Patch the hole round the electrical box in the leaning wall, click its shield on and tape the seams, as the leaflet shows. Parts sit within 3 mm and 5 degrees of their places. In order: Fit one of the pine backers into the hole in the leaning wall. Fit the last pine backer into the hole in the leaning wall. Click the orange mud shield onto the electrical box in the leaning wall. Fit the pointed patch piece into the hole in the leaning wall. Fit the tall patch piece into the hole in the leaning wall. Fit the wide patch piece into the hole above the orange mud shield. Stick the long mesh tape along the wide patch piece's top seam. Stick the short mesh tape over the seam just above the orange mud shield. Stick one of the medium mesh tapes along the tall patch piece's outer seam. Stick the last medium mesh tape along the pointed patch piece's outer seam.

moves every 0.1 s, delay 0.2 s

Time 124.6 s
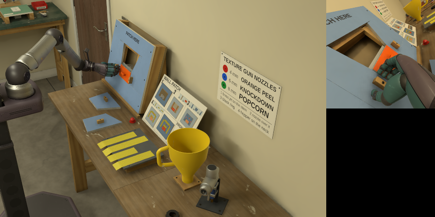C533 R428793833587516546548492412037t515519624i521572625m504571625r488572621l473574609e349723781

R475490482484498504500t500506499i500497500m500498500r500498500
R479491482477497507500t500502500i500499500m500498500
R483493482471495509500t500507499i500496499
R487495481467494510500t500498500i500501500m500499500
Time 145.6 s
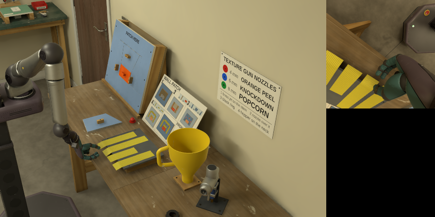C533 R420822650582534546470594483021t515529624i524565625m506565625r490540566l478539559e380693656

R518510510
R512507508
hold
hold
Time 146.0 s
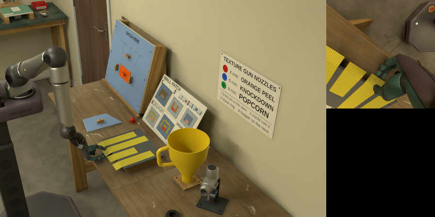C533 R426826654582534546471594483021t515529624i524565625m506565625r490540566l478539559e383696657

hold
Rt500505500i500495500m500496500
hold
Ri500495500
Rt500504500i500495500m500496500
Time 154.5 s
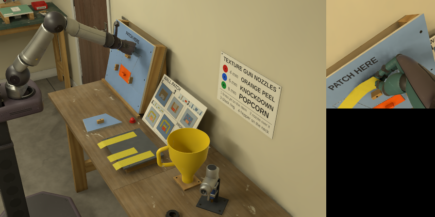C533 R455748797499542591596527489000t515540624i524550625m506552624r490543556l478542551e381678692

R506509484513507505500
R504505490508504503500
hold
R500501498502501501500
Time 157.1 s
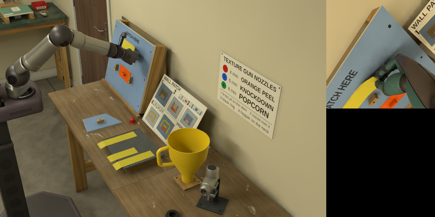C533 R459751791503529596587547484000t515540624i524550625m507552624r490543556l478542551e383681687

hold
hold
R499501499501500499500t503512495i497493497
R499501499502500497500
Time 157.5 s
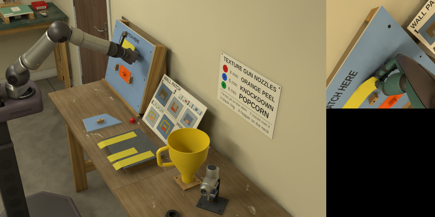C533 R459751791502529596586548483000t515540624i524550625m507552624r490543556l478542551e382679689

R499503499502500496500
R500501498503500496500
R499501498503500496500
hold
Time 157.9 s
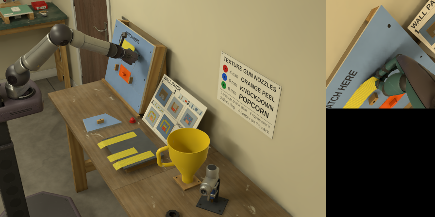C533 R459751791503527596588546484000t515540624i524550625m507552624r490543556l478542551e386684683

R499500499
hold
hold
hold
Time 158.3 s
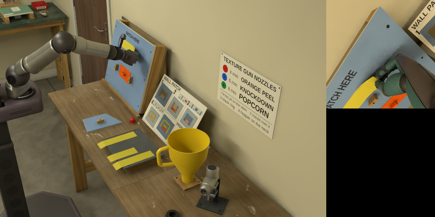C533 R459752791504525597589544485000t515540624i524550625m507552624r490543556l478542551e388688679

hold
hold
R499499499500500499500
R499499499501500499500
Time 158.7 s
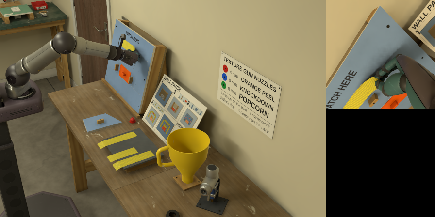C533 R459752791504525597589544485000t515540624i524550625m507552624r490543556l478542551e388689679

R499499499501501498500
hold
R499499500501500499500
R499499500501500499500
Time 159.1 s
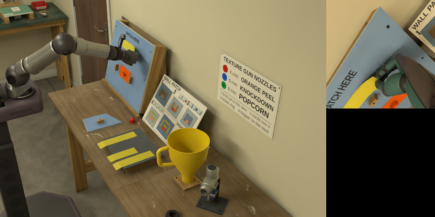C533 R459751791504525597589543485000t515540624i524550625m507552624r490543556l478542551e389691677

hold
hold
R499499499
hold
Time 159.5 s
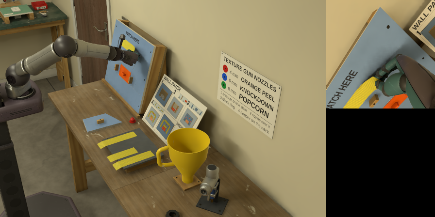C533 R459751791505524597590542485000t515540624i524550625m507552624r490543556l478542551e390692676

hold
R499500499501500499500
Rt502512496i498494497
R499501499501500498500
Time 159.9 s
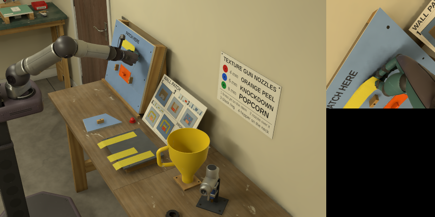C533 R459751791505524597590542485000t515540624i524550625m507552624r490543556l478542551e390692676

R499500500502500497500
R499501500502500497500
R499501499502500497500
R499501499502500497500
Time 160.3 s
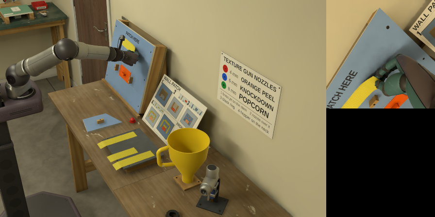C533 R459752791505522597591540486000t515540624i523551625m507552624r490543556l478542551e392697673

R499500500502500496500
R499501500502500496500
R500500500502500496500
R499501500502500497500
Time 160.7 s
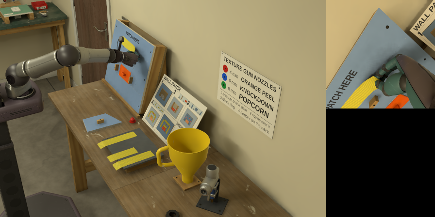C533 R459752791506520598592537487000t515541624i523551625m507552624r490543556l478542551e394703669

R498500500502500497500
R497500500502500497500
R497500500502500497500
R497500500
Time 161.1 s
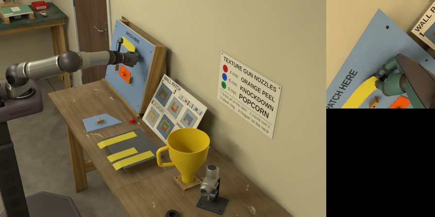C533 R460752791507518598593534487000t515541624i523551625m506552623r490543556l478542551e395709667

R498500501
R498500501
R497500502
hold
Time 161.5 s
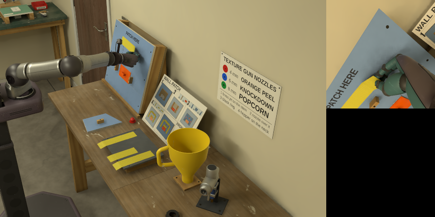C533 R459752791507516598594532488000t515541624i523551625m506552623r490543556l478542551e396712666

R497499502
hold
R498499503
R498499503
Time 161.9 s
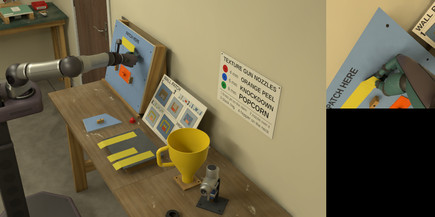C533 R459753791507516598594532488000t515541624i523551625m507552623r490543556l478542551e396712666

R498498503
R498498503500500499500i499494498
R497498503
R497499504
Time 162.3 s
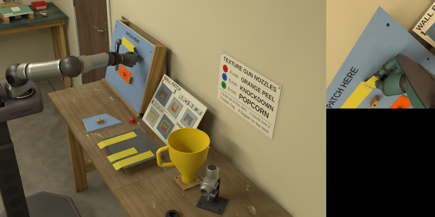C533 R458753792507516598594532488000t515541624i523550625m507553624r490543556l478542551e396712666

hold
hold
hold
hold
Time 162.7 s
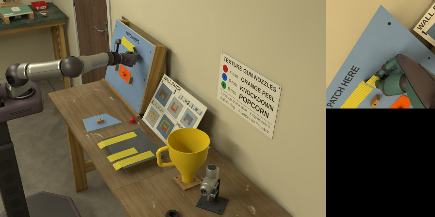C533 R458753793507516598594532488000t515541624i524551625m507553624r490543556l478542551e397713667

R500499501500500501500
R500498500
R501498499499500501500
R501498498499501501500
R502497498499501502500
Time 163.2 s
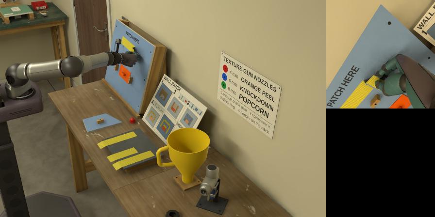C533 R458753793507516598594533488000t515541624i524551625m507553624r490543556l478542551e396712667

R501496499499501503500
R500496499498500504500
R499495500498500504500
R499495499497500504500
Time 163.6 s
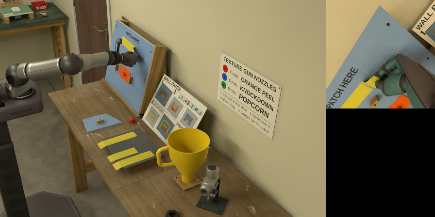C533 R459753792507518598593535487000t514541623i524550625m507553624r490543556l478542551e395708668

R500495499497500504500m499492496
R500495499497500504500
R500495499498500504500
R500495499498500505500
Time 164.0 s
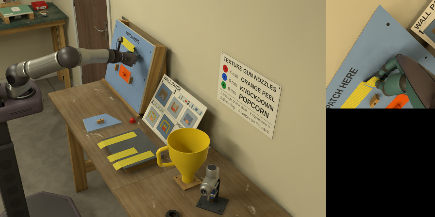C533 R458752792506521598591539486000t513541623i524550625m506553624r490543556l478542551e393699672

R500494499498501505500t505511496i499495498
R500494499498500504500
R499494499498500503500
hold
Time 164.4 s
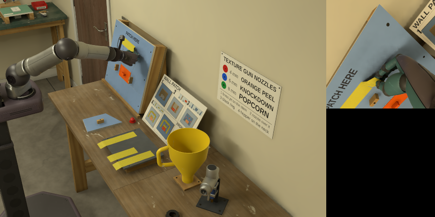C533 R459752792505524597589543485000t513541623i524549625m506553624r490543556l478542551e389691677

hold
Rt507511497m499491495
hold
hold
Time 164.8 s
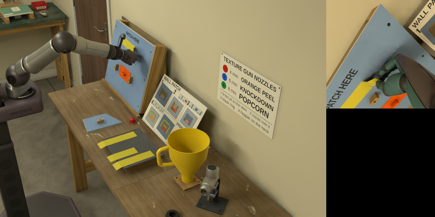C533 R458751792504525597588545485000t513541623i524549625m506554624r490543556l478542551e387688680

hold
Rt507512496
R499499499501500498500
R499500499502500497500
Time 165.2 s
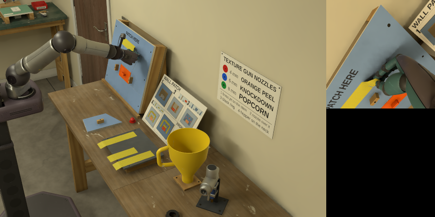C533 R458751792504525597588545485000t513541624i524549625m506553624r490543556l478542551e387688680

R500501498503500496500
R500501499503500496500
R500501498502500496500
Rt507512495
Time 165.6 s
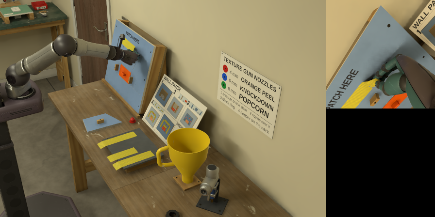C533 R459751791505523597590542486000t514540624i524549625m506553624r490543556l478542551e390694675

hold
R499500498
hold
R500499497
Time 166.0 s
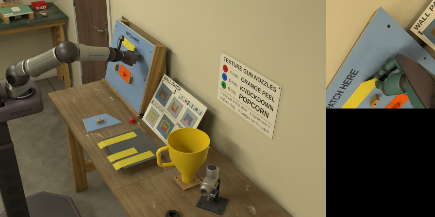C533 R459752791505522597591540486000t515540624i524550625m506553624r490543556l478542551e392697673

hold
R500499497
R500499496
hold
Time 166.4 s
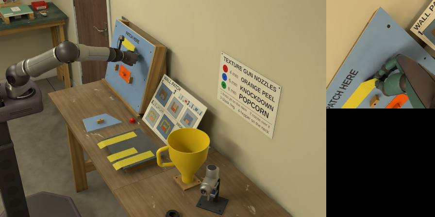C533 R459752791505522597591540486000t515540624i524550625m506553624r490543556l478542551e392697673

hold
hold
hold
R495498497
R491497498
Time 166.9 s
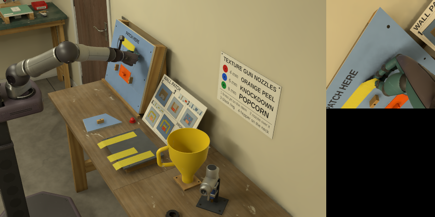C533 R459752791505522597591540486000t515540624i524550625m506553624r490543556l478542551e392697672

R485496498
R481495499
R477494500
R475493501e496499492
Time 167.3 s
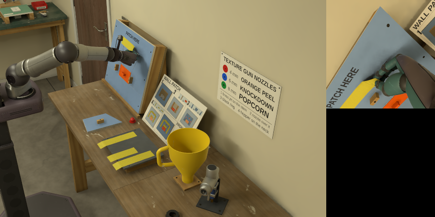C533 R455751791505522597591540486000t515540624i524550625m506553624r490543556l478542551e391697671

R473493503e496498493
R473493504e497498496
R473493505e497496499
R474493506e497495500
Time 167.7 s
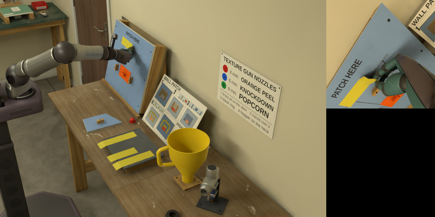C533 R447749792506522597591540486000t516540624i525550625m506553624r490543556l478542551e389696669

R478494505e497496501
R482495503e498496501
R490497502e499498502
Re500499502
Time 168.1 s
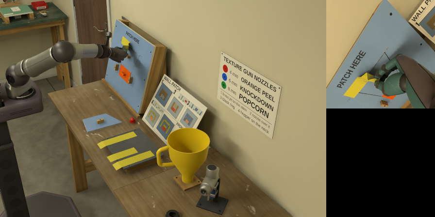C533 R441747794506522597591540486000t516540624i524550625m506553624r490543556l478542551e388695669

hold
hold
hold
R495498500
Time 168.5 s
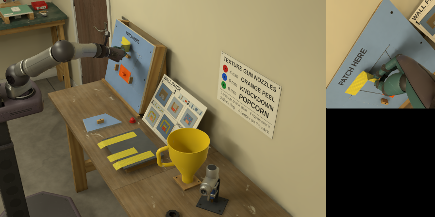C533 R440747794505522597591540486000t516540624i524550625m506553624r490543556l478542551e388694669

R492498501t503512496
R489497501
R488497501
R489497501
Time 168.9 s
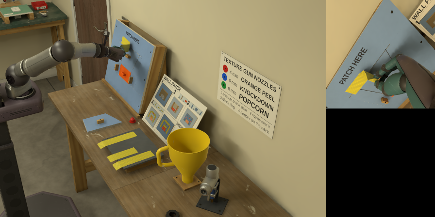C533 R438747795505522597591540486000t516540624i524550625m506553624r490543556l478542551e388694669

R491497501
R494498501
hold
hold
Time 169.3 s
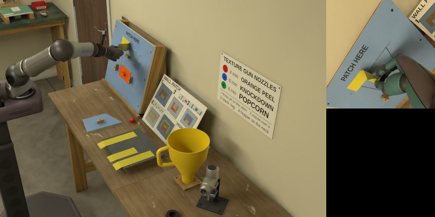C533 R436746795505522597591540486000t516540624i524550625m506553624r490543556l478542551e388693669

hold
hold
R496499500
R493498500
R489497500
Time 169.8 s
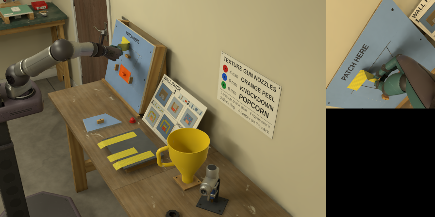C533 R435746795505522597591540486000t516540624i524550625m506553624r490543556l478542551e388693669

R488497500
R489497500
R491497500
R494498500
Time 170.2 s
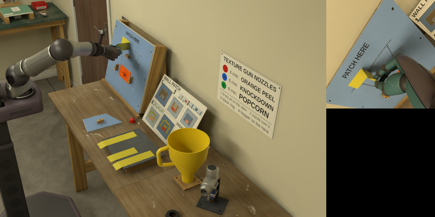C533 R433745796505522597591540486000t516540624i524550625m506552624r490543556l478542551e387692669

hold
hold
hold
R494498501t502513495i498495498
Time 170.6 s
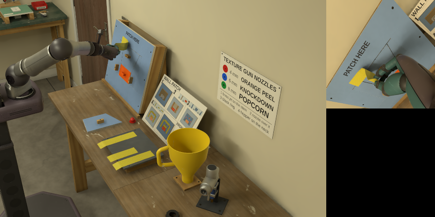C533 R431745796505522597591540486000t516540624i524550625m506552624r490543556l478542551e387692669

R488497502
R482495504
R479495505
R477495505
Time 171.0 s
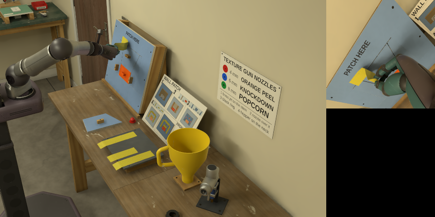C533 R429744796505522597591540486000t515540624i524550625m506552624r490543556l478542551e386691670

R478495505
R481495504
R486496503
hold
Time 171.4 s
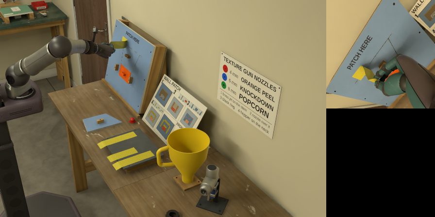C533 R422743799506522597591540486000t515540624i524550625m506553624r490543556l478542551e385689671

R495498500
hold
hold
R493498498
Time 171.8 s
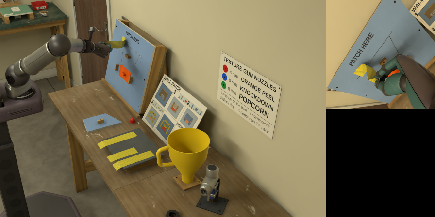C533 R420742799505522597591540486000t515540624i524550625m506552624r490543556l478542551e385688672

R487496496
R481494494
R479494494
R481494494
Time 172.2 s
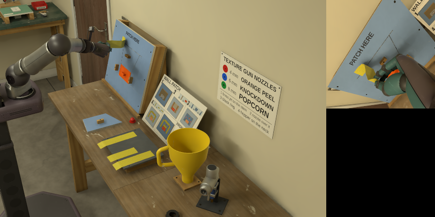C533 R418742799505522597591540486000t515540624i524550625m506552624r490543556l478542551e384687671

R484496496
R490497497
Rt501512496m500494497
R498499499
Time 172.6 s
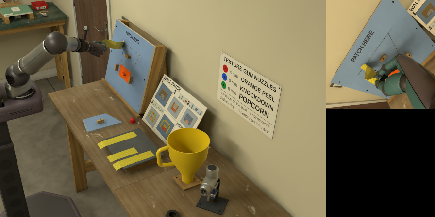C533 R412740797505522597591540486000t516540624i524551625m506551623r490543556l478542551e381685670

hold
hold
hold
R499499499
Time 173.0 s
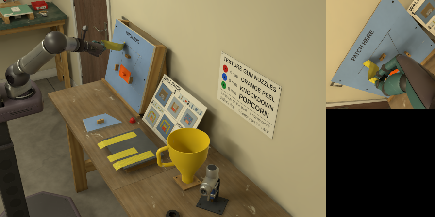C533 R411740797505522597591540486000t516540624i524551625m507552623r490543556l478542551e381684670

hold
hold
Re506508496
R499499499e514521492
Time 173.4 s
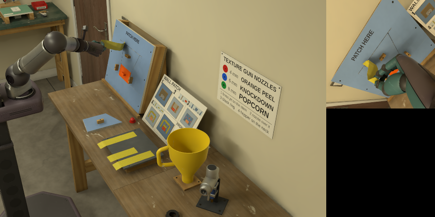C533 R411740797505522597591540486000t516540624i524551625m507552623r490543556l478542551e381684670

Re522534488
Re525543487
Re526548488
R499499499e525551490
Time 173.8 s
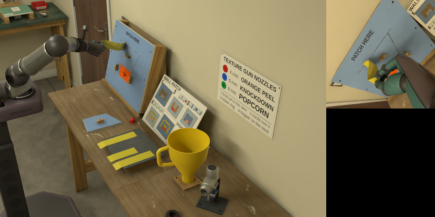C533 R411740797505522597591540486000t516540624i524551625m507552623r490543556l478542551e386693667

Re524553492
Re522555495
Re521558498
Re518557501
